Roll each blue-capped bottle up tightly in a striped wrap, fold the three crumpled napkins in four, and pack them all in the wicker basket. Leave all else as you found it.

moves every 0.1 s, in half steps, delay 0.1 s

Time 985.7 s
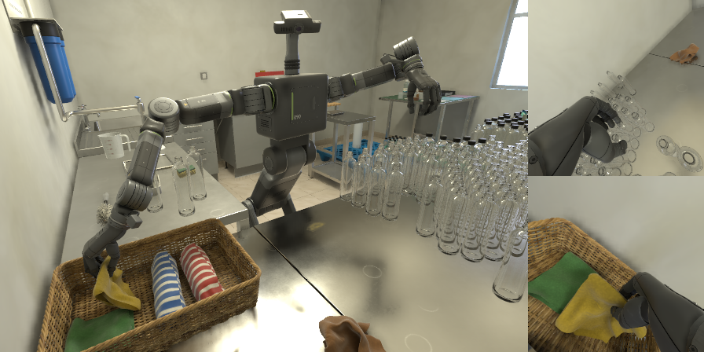C522 R391625395499600495415497448000t512544622i517557626m504556625r487550622l473551609e417537479 L630544492500600500468500595031t515476624i521430625m504430625r487429622l472427609e657513585

R492504502497502507500
hold
hold
hold
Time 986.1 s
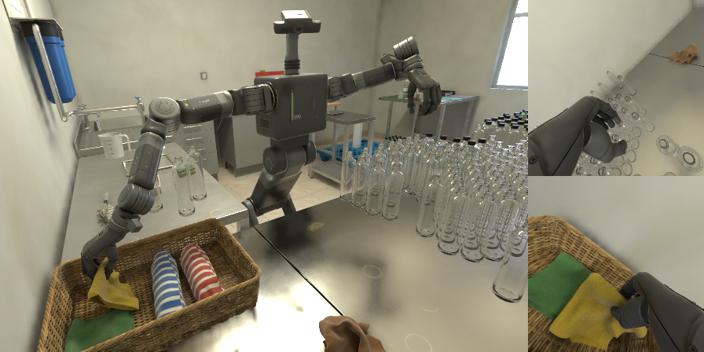C522 R389627395495600493414492450000t512544622i517557626m504556625r487550622l473551609e418537477 L630544492500600500468500595031t515476624i521430625m504430625r487429622l472427609e657513585

hold
R500500500498500502500
R496504499497500505500
R491508498495502507500
R491510498496502509500
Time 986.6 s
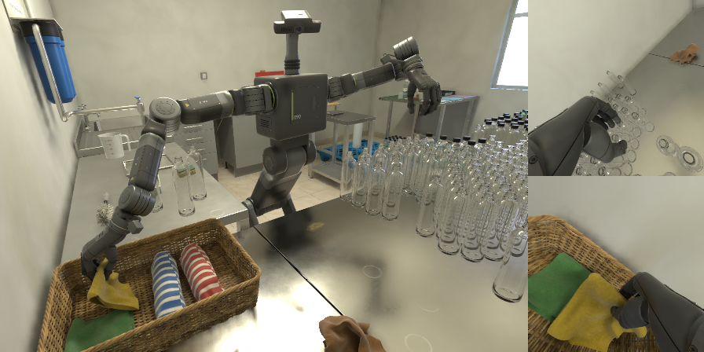C522 R388628395493599491414489450000t512544622i517557626m504556625r487550622l473551609e419537476 L630544492500600500468500595031t515476624i521430625m504430625r487429622l472427609e657513585

R489514498494502511500
R489518498492502512500
R487520498493502514500
R491520498495502513500e527512474
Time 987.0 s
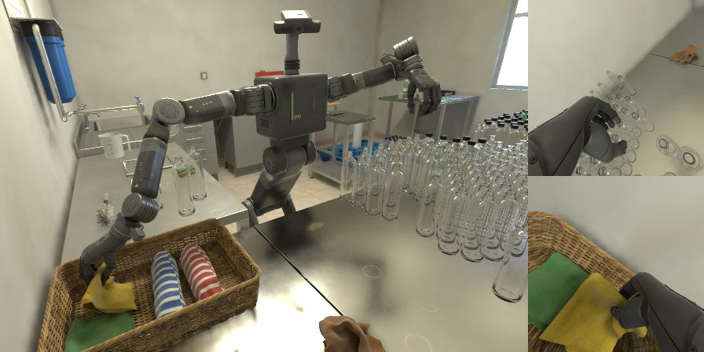C522 R385631394485598487415481452000t512544622i517557626m504556625r487550622l473551609e422537472 L630544492500600500468500595031t515476624i521430625m504430625r487429622l472427609e657513585

R491520498495502513500e525518474
R492522500495502513500
R493522497495500513500
R496522499496500511500
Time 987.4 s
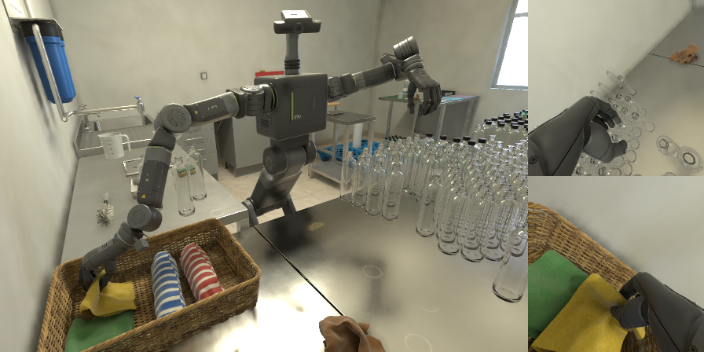C522 R382636393476596484416471454000t512544622i517557626m504556625r487550622l473551609e427540466 L630544492500600500468501595031t515476624i521430625m504430625r487429622l472427609e657513585

R498520498498500509500
R498518500497500507500e516526489
R500514500497500505500e509522496
R500510502497500505500e506518499
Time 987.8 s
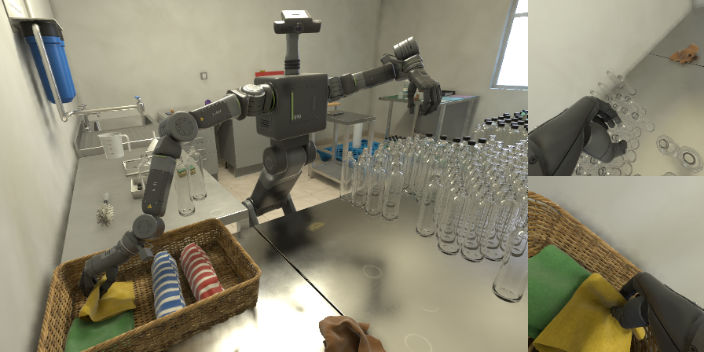C522 R381641392471594482418466454000t512544622i517557626m504556625r487550622l473551609e432545462 L630544492500600500468500595031t515476624i521430625m504430625r487429622l472427609e657513585

hold
Rr500499500
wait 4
R500500502
hold
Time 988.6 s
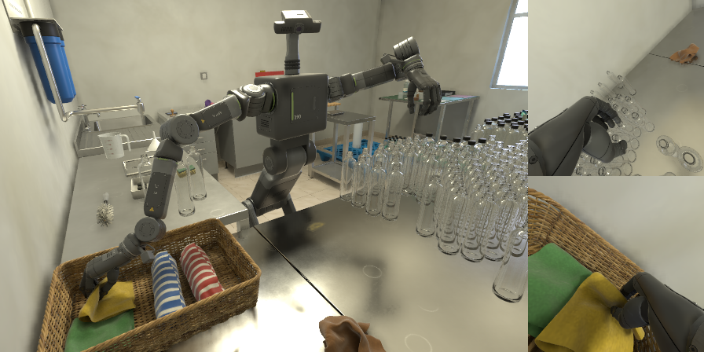C522 R381642392470593481419464454000t512544622i517557626m504556626r487549622l473551609e433547462 L630544492500600500468500595031t515476624i521430625m504430625r487429622l472427609e657513585

hold
R500498502
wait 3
R498498498500500502500t506523489i503481492r500501500l500501500
R493496497501500506500t505511495i503488495m500496497r500504500l499504500
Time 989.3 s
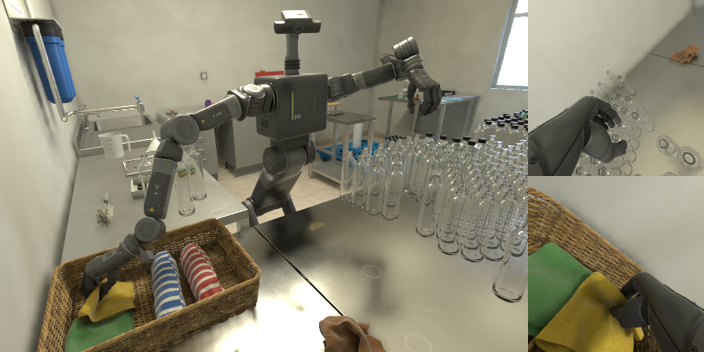C522 R381642393470593481419464454000t512544622i517557626m504556626r487549622l473551609e433547462 L630544492500600500468500595031t515476624i521430625m504430625r487429622l472427609e657513585

R489494496498500509500t503493501i503502499m500504499r500514501l499509500
R487492495496500511500t501493502i502501499m500501500r500507500l500505500e504516501
R485486495494500511500t501486502i501507500m500507501r501507499l500510500
R485480495494500509500t500492501i501504500m500503500l500505500
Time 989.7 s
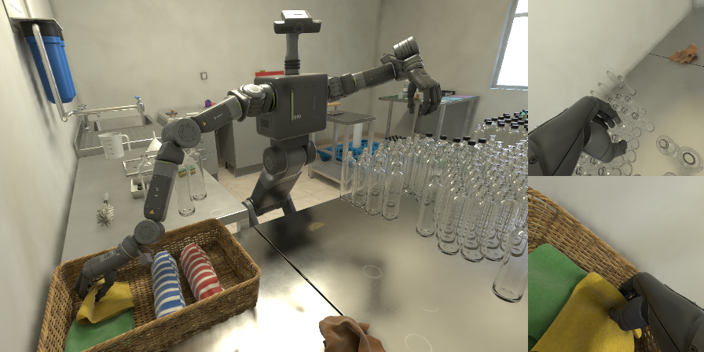C522 R378641391464591480421459455005t515538624i521558625m504558625r487559622l472558609e434549462 L630544492500600500468500595031t515476624i521430625m504430625r487429622l472427609e657513585

R487476496495500507500t500493500i500506500m500506500r500507500l500507500
R489474498497500507500r500505500l500505500
R492472500497500507500e486490511
R496470499497500505500e480490514
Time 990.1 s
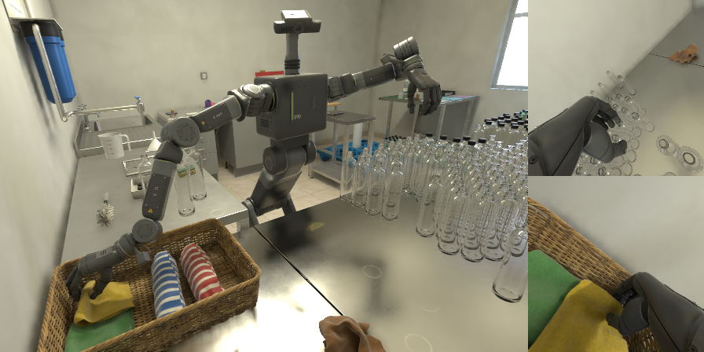C522 R376637390460589477423454456020t515529624i521564625m504564625r488565622l472567609e433549463 L630544492500600500468500595031t515476624i521430625m504430625r487429622l472427609e657513585

R498472500496500503500
R498470500496500503500
R500470500498500502500
R500470500
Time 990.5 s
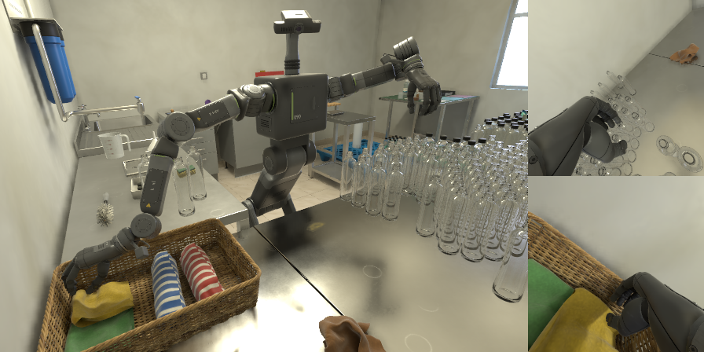C522 R375631390457587475424451457021t515529624i521565625m504565625r488565621l472568609e429546465 L630544492500600500468500595031t515476624i521430625m504430625r487429622l472427609e657513585

R502470500
R504470501t500499500m500501500r500501500
R505470503
R509470502i500501500
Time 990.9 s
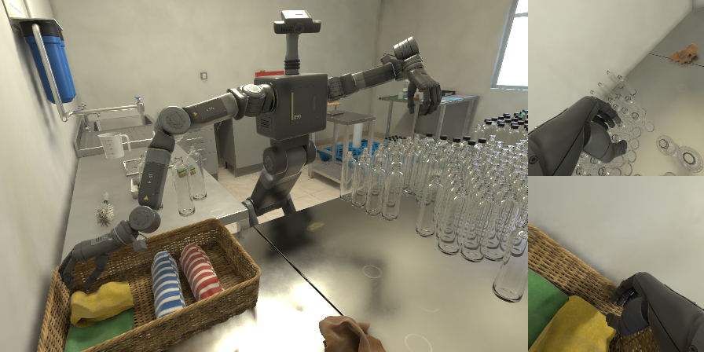C522 R375626390457587476424451457021t515529624i521565625m504565625r488566621l472568609e426542468 L630544492500600500468500595031t515476624i521430625m504430625r487429622l472427609e657513585

R508470500
R510472500t500499500l500501500
R511472502
R513472504m500501500r500501500
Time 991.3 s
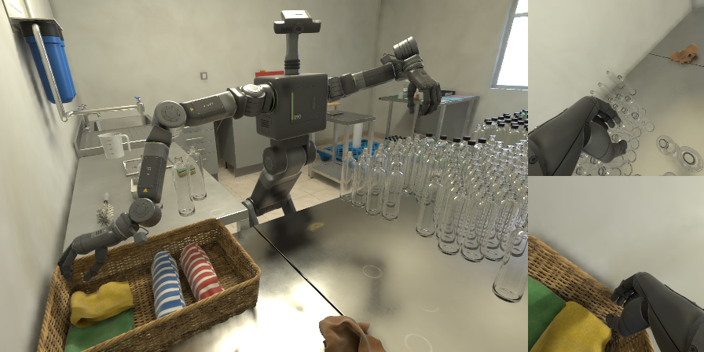C522 R376621390457587476424451457023t515528624i521566625m504566625r488566621l472568609e423539471 L630544492500600500468500595031t515476624i521430625m504430625r487429622l472427609e657513585

R513474504
R515474503
R515474503
R517476503500500498500t500499500i500501500l500501500
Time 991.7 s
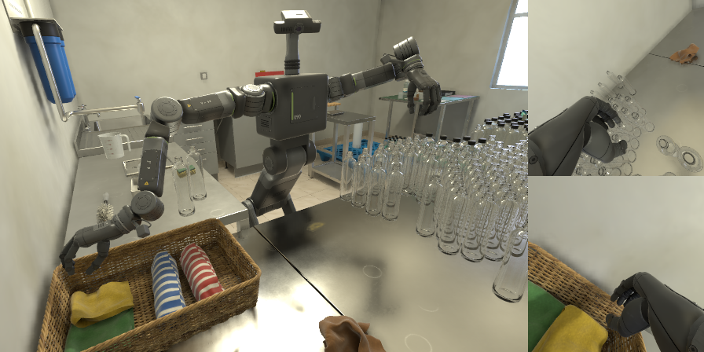C522 R379616391457587476425451457024t515528624i521566625m504567625r488567621l472569609e420537474 L630544492500600500468500595031t515476624i521430625m504430625r487429622l472427609e657513585

R517476503502500498500
R519476504
R519476504
R521478504
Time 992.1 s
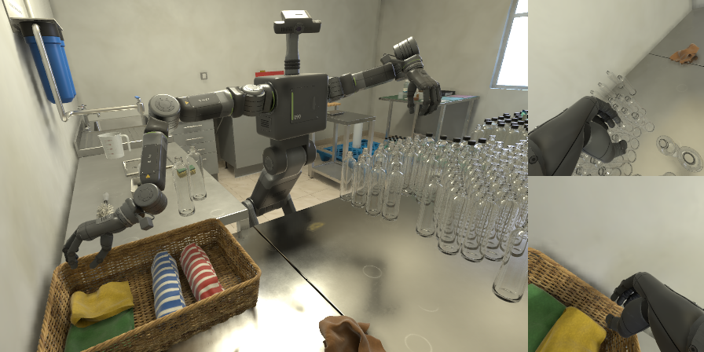C522 R382611391458588476424452457025t515527624i521567625m504567625r488567621l472569609e418535477 L630544492500600500468500595031t515476624i521430625m504430625r487429622l472427609e657513585

R521480502502500498500
R517484503i500501500m500501500r500501500
R513486504
R511490504
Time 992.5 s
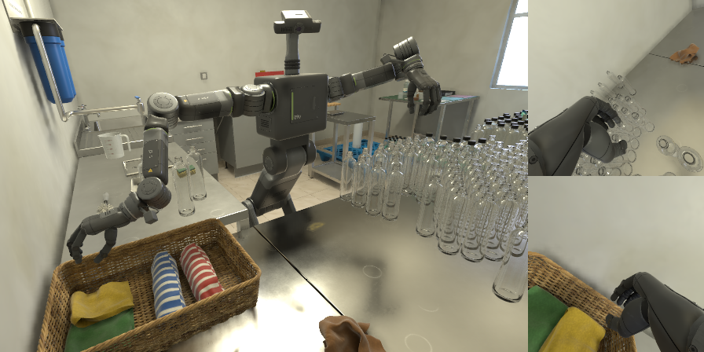C522 R386608392459588477423453456026t515527624i521567625m504567625r488568621l472569609e417534479 L630544492500600500468500595031t515476624i521430625m504430625r487429622l472427609e657513585

hold
R504496501
hold
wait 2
R516492499500498498500
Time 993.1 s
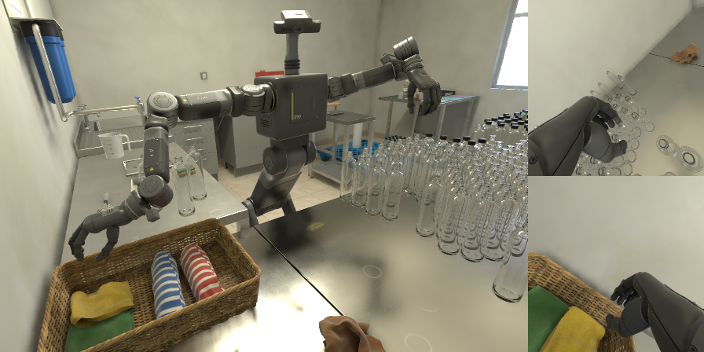C522 R387607392459588477423453456026t515527624i521568625m504568625r488568621l472569609e416533480 L630544492500600500468500595031t515476624i521430625m504430625r487429622l472427609e657513585

R530486498502494498500t500499500l500501500
R550478496501490496500
R564474495503488495500
R578472492503484495500
